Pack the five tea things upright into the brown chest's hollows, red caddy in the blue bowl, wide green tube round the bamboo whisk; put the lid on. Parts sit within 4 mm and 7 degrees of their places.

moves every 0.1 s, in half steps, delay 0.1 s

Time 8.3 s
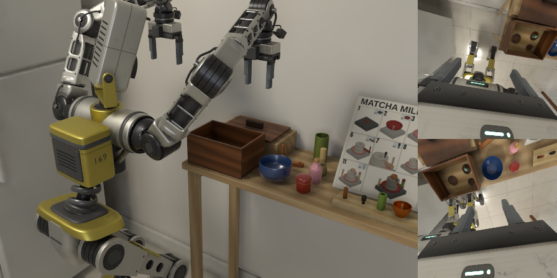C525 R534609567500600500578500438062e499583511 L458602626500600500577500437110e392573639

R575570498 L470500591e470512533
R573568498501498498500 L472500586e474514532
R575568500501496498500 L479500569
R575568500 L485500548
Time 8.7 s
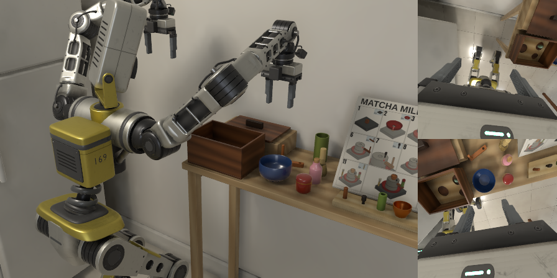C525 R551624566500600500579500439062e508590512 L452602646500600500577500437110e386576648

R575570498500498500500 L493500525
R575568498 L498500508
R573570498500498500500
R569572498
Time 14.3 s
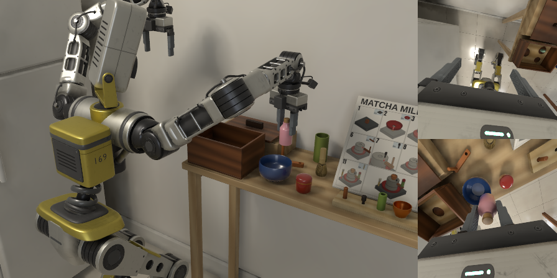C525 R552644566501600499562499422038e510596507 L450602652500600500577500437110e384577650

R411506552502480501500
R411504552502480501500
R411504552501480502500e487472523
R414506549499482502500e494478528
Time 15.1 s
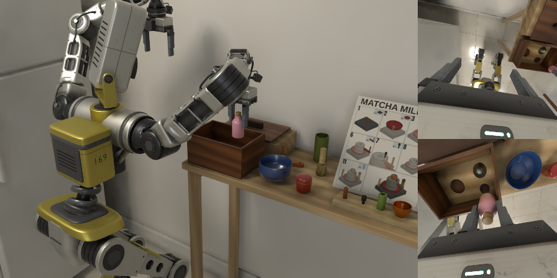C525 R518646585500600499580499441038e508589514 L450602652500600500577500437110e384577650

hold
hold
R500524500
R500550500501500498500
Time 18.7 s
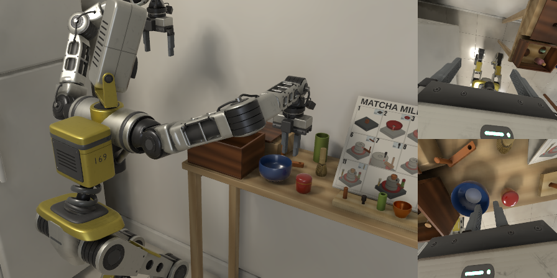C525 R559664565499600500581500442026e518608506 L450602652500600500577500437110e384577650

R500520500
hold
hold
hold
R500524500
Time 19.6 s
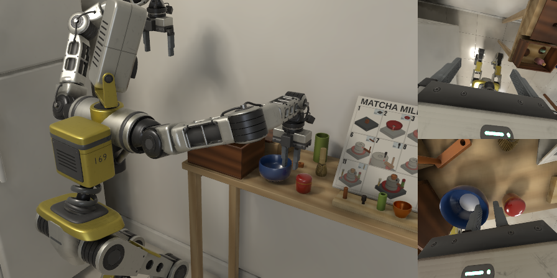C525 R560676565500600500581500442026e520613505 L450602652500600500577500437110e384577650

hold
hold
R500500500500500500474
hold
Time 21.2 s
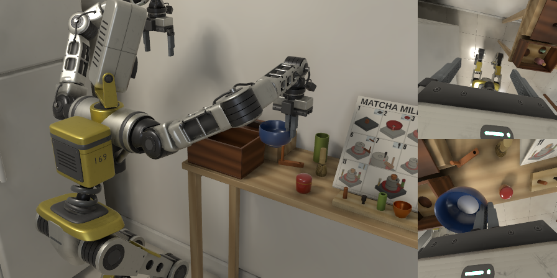C525 R557646567500600500581500442004e515601509 L450602652500600500577500437110e384577650

R419494560
R416506562
R416508564
R416508564
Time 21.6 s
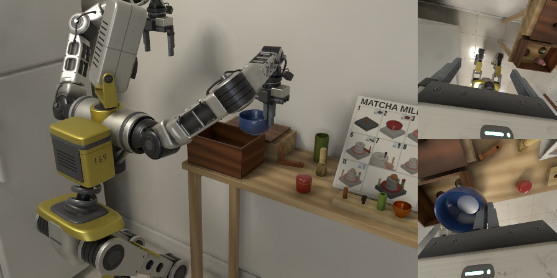C525 R541643579501600499581499441004e512593513 L450602652500600500577500437110e384577650

R416508564e502484538
R416508564e518500540
R419506560e523506544
R434504550e520506541
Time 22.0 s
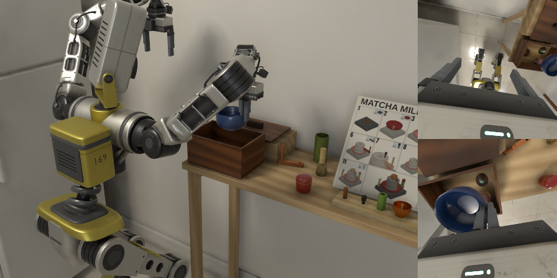C525 R522645593501600499581499442004e512589522 L450602652500600500577500437110e384577650

R452504537e514504533
R476502520e508504517
hold
hold
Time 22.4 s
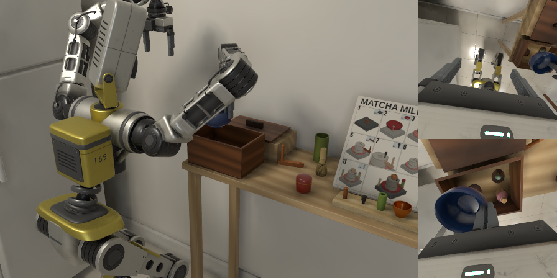C525 R512646601500600499581499442004e515590529 L450602652500600500577500437110e384577650

hold
R501522498502500501500
R499548498
R499572498
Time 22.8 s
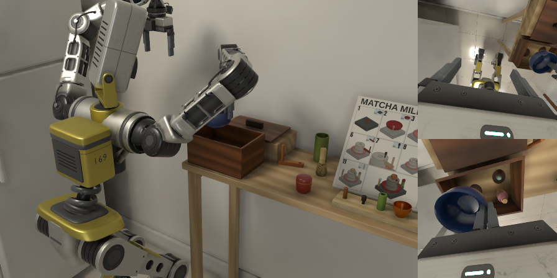C525 R511647601500600500581500441004e515590529 L450602652500600500577500437110e384577650

R500586500
R500588500
R500582500
R500562500
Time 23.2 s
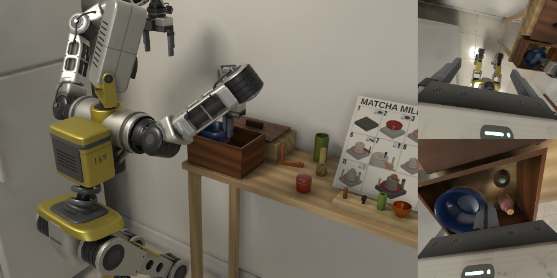C525 R512665601500600500581500441004e519594531 L450602652500600500577500437110e384577650

R500542500
R498526499
R498520499
R500510500
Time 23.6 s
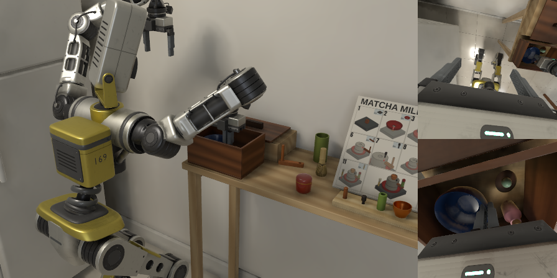C525 R511676601500600500581500441004e521597533 L450602652500600500577500437110e384577650

hold
hold
R500502500500500500518
hold
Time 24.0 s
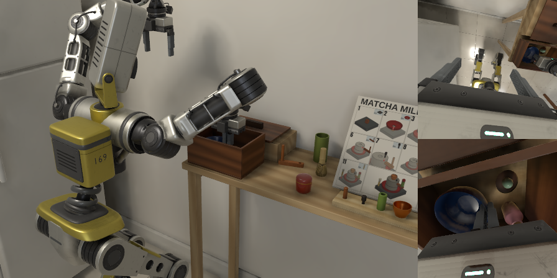C525 R511677601500600500581500442004e521597534 L450602652500600500577500437110e384577650

hold
hold
R500486500
R500458500
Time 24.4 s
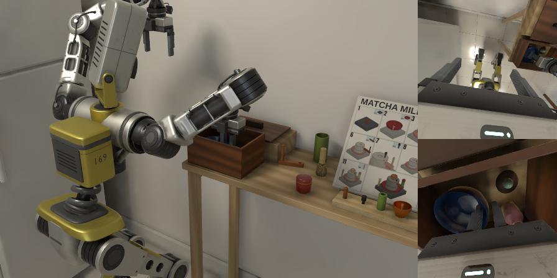C525 R511677601500600500581500442022e521597534 L450602652500600500577500437110e384577650

R500430500
R500412500
R511410491
R530418473
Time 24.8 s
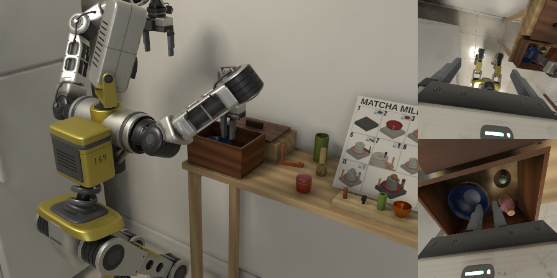C525 R512662600500600501581500442022e518594530 L450602652500600500577500437110e384577650

R550444456e504522449
R566476444
R576496436500502500540
R579500433498500499540
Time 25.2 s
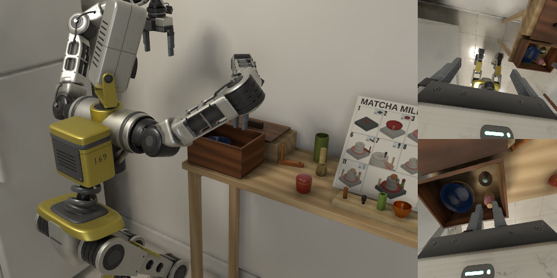C525 R523652590499600501581501441022e518598519 L450602652500600500577500437110e384577650

R579500433498500499540
R579502433498500499530
R577502432
R577502432
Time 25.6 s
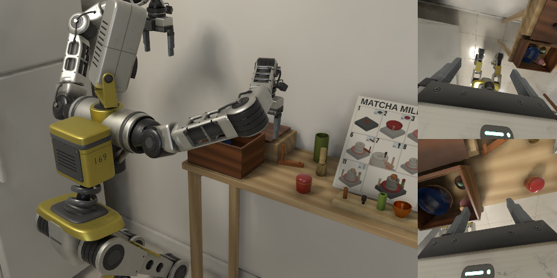C525 R540652576499600501581501441082e520609508 L450602652500600500577500437110e384577650

R579502433
R581500433
R578506435
R576518436
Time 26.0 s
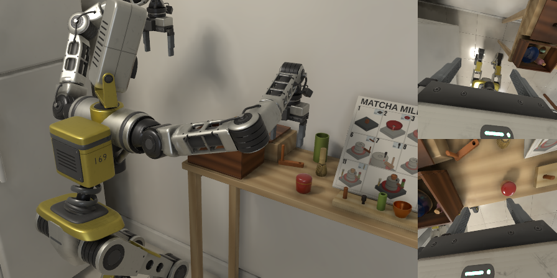C525 R557652561499600501581501441082e521617503 L450602652500600500577500437110e384577650

R562542449
R540570468
R521578485
R508566494
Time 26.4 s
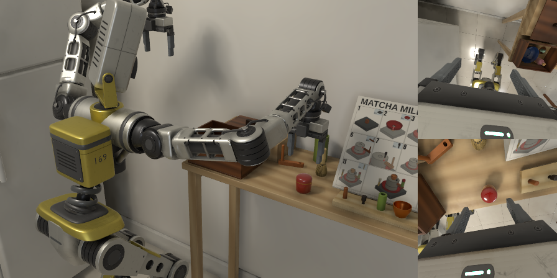C525 R568663552499600500581501441082e521625500 L450602652500600500577500437110e384577650

R502540499
R500516500
hold
hold
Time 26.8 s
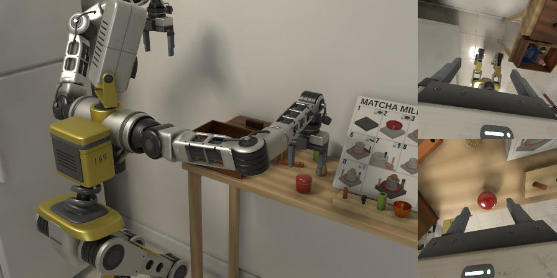C525 R569670551500600500581500441082e522631499 L450602652500600500577500437110e384577650

R502528501
R501556502
R502560501
R502544501
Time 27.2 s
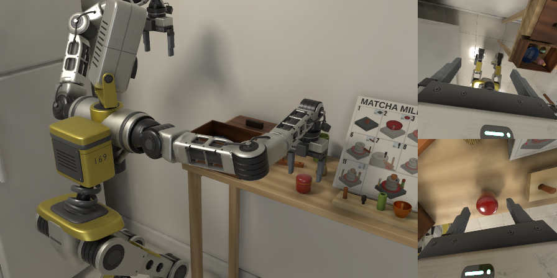C525 R569678551499600500581500441082e522635499 L450602652500600500577500437110e384577650

R500524500
hold
R500500500
R500500500500500500460
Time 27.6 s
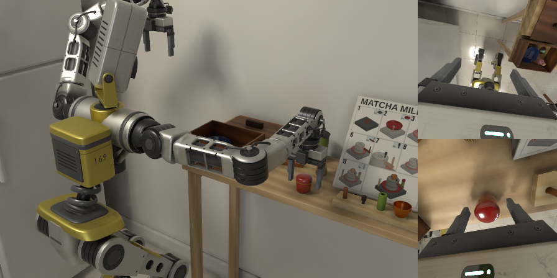C525 R569682551500600500581500441082e522638498 L450602652500600500577500437110e384577650

R500500500500500500460
R500500500500500500470
hold
R500494500
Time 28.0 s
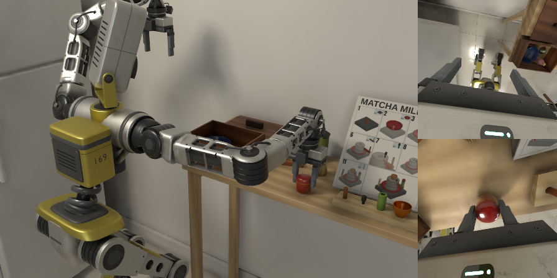C525 R569682551500600500581500441049e522638498 L450602652500600500577500437110e384577650

R500468500
R500438500
R500410500e503452511
R500396500e500438515
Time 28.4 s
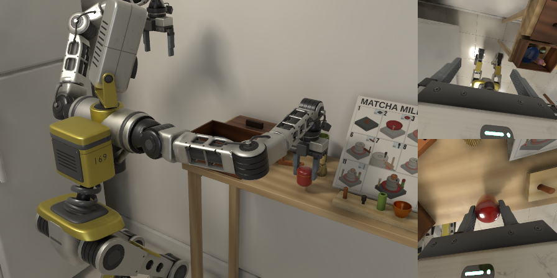C525 R569673551500600500581500441049e522634499 L450602652500600500577500437110e384577650

R498392501
R492394506
R467418528e486430515
R442448550e480434511
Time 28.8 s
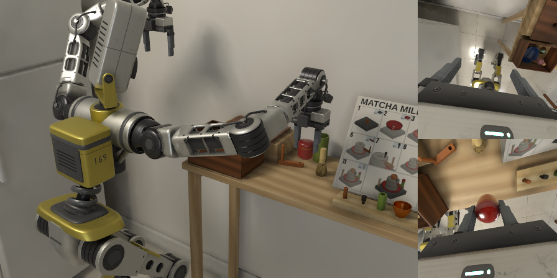C525 R568650553500600500581500441049e521620502 L450602652500600500577500437110e384577650

R426476563e483452508
R419496567
R416506570
R416506572
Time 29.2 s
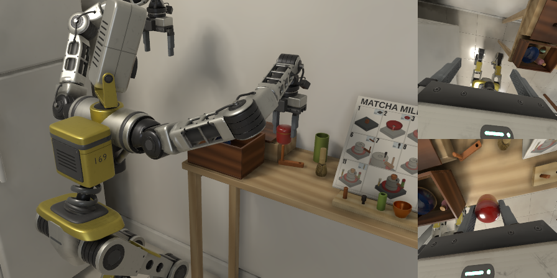C525 R551646566500600499581500441049e518609505 L450602652500600500577500437110e384577650

R416506572
R416506572
R416506572
R415506574e494460550
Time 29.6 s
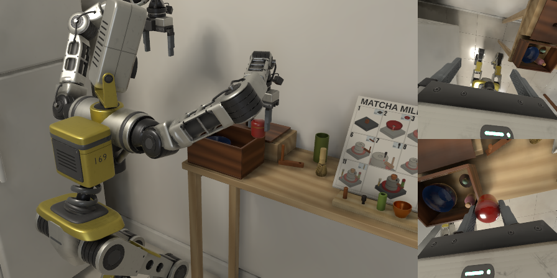C525 R533647582500600499581500441049e516600511 L450602652500600500577500437110e384577650

R415506574e495462557
R416506572502500501500e491462562
R416504572e500476568
R418504571e511492572
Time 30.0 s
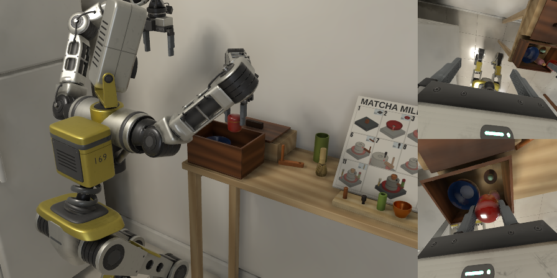C525 R515648597500600499581499441049e514591524 L450602652500600500577500437110e384577650

R434506558e512502561
R453504541e510504546
R475500522e506504524
Re502502507
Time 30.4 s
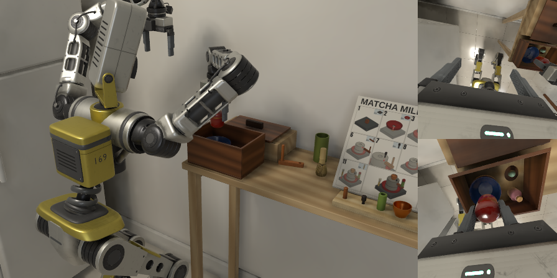C525 R502649608500600499581500441049e516590537 L450602652500600500577500437110e384577650

hold
hold
R500500500
R500506500
R500530500e519522505
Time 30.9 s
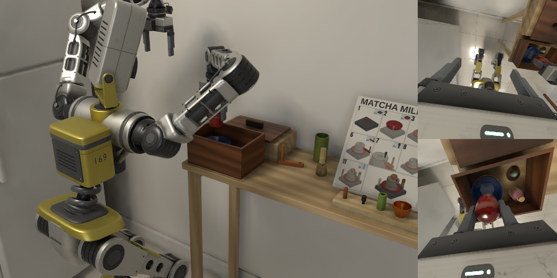C525 R501649608500600500581500441049e516590538 L450602652500600500577500437110e384577650

R498560499e528534510
R500586500e525532513
R500596500e520526516
R498584499e516522517
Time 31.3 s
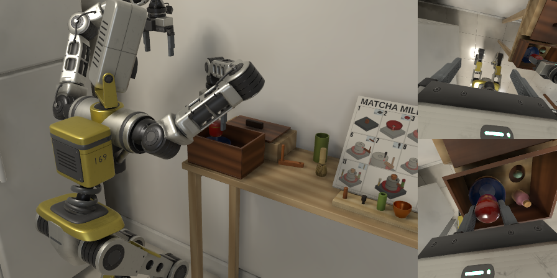C525 R501661608500600500581500441049e521595540 L450602652500600500577500437110e384577650

R498564499e513518514
R500542500
R500528500
R500514500
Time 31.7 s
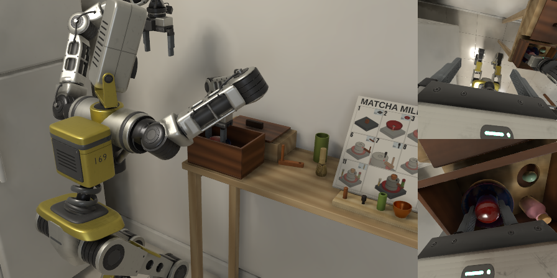C525 R501676608500600500581500441049e523599543 L450602652500600500577500437110e384577650

hold
hold
R500502500500500500510
R500502500500500500509
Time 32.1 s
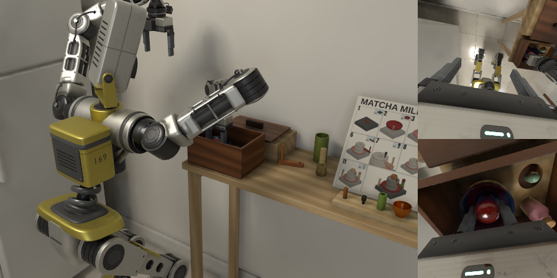C525 R501677608500600500581500441049e524600543 L450602652500600500577500437110e384577650

hold
hold
R500482500
R500454500
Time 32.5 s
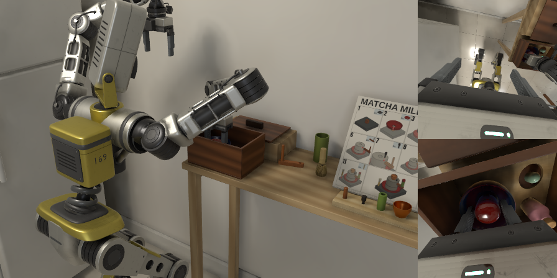C525 R501677608500600500581500441058e524600543 L450602652500600500577500437110e384577650

R502426501
R502406501
R518406495501500498500
R547424482501500498500
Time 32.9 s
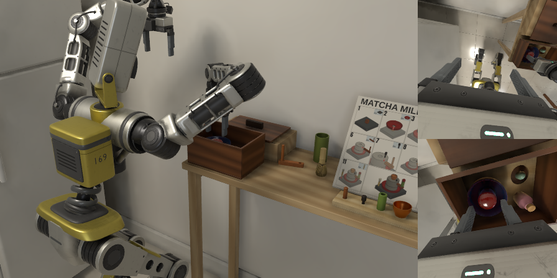C525 R502660608500600500581500441058e521596540 L450602652500600500577500437110e384577650

R576452473502500499500e511522453
R594480468502500499500
R601496466503500497506
R603500464503500497500
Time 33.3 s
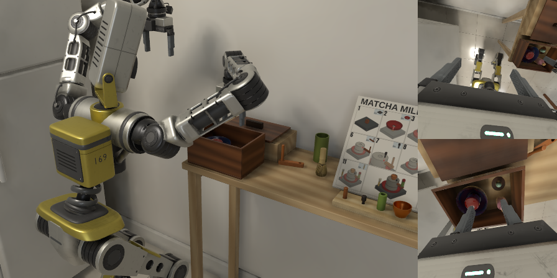C525 R519652602501600502581501442058e522599530 L450602652500600500577500437110e384577650

R603502464503500497500
R603502464503500497500
R601500464504500495500
R601500464504500495500
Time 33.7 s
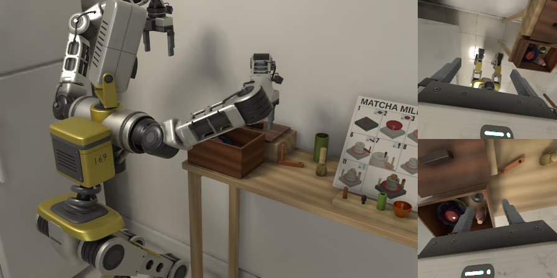C525 R541652594503600505581501442064e524606522 L450602652500600500577500437110e384577650

R603500464503500497500e508524492
R603502464503500497500
R603502464504502495500
R603500466504502495500
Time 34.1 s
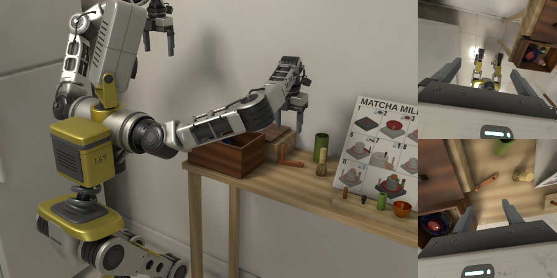C525 R563652586505600508581501442064e526610520 L450602652500600500577500437110e384577650

R602504468503500497500
R600516468503500497500
R578530474503500497500
R545540488
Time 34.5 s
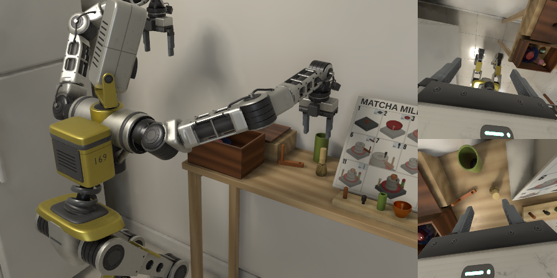C525 R585654579507599510581501441064e528612525 L450602652500600500577500437110e384577650

R519536497
R506518500
R502504501501500498500
hold
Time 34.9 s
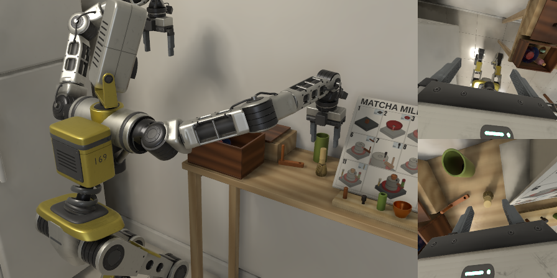C525 R589660578507599511581500441064e529614526 L450602652500600500577500437110e384577650

hold
R499528502
R501556502
R502560501
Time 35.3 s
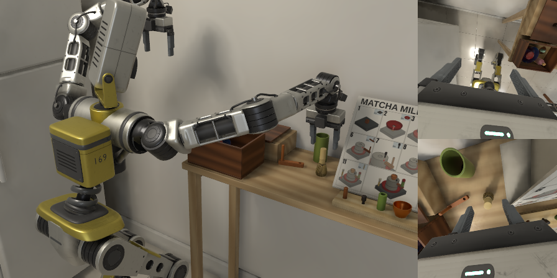C525 R589664578508599511581500441064e529615526 L450602652500600500577500437110e384577650

R502546501
R500526500
hold
hold
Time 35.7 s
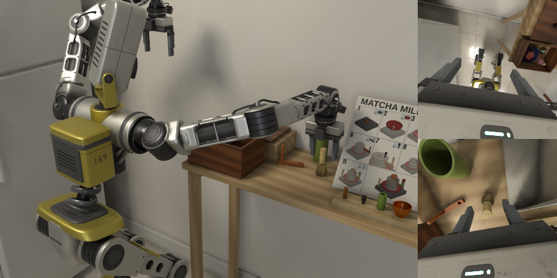C525 R589672578508599511581500441064e530618525 L450602652500600500577500437110e384577650

R500498500500500500460
R500500500500500500460
R500500500500500500460
hold
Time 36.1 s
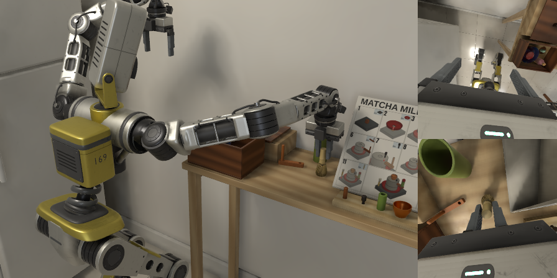C525 R589672578508599511581500441020e530618525 L450602652500600500577500437110e384577650

R500494500
R500468500
R500436500
R500410500
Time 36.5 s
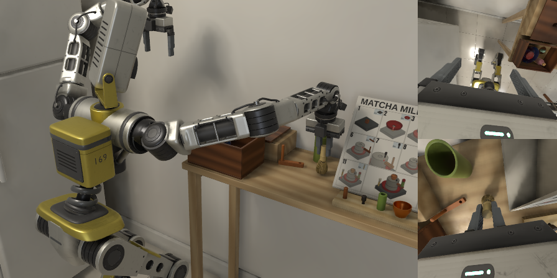C525 R589668578508599511581500441019e530618525 L450602652500600500577500437110e384577650

R500396500
R498390501
R488394505
R458420515
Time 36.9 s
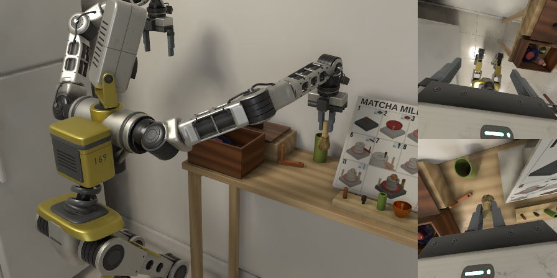C525 R589645578508599511581500441019e528610530 L450602652500600500577500437110e384577650

R426452527
R406482532e488496453
R399500536
R396508537
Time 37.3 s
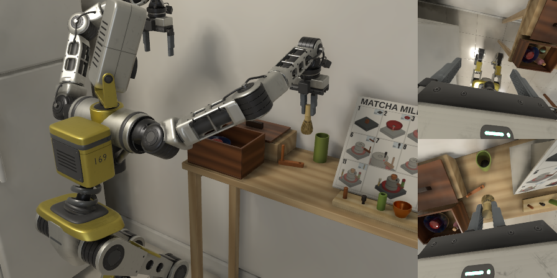C525 R572636584509599511581499441019e525605526 L450602652500600500577500437110e384577650

R394508539
R394508539
R394510539
R394510539
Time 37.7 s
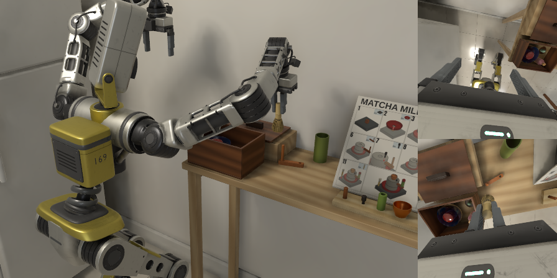C525 R550637592509599511581499441019e523604521 L450602652500600500577500437110e384577650

R399508536
R417506531e497486512
R438504522
R468504512
